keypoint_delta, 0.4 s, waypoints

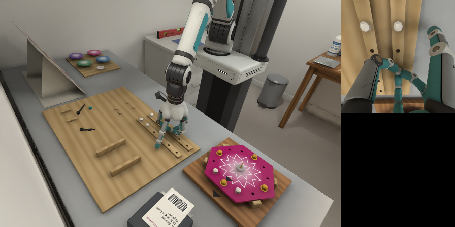R 52 552 615, 0 100 0, 97 0 -23, 10, tips 0 -12 132, 95 -31 142, 8 11 132, -8 11 132, -97 -31 142. Base. Camera 1378, 5 60 80, 100 -8 0

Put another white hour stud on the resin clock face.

R528472468510500497491500502t500512490i494502503m494491492r507490491l505502502 B500500500
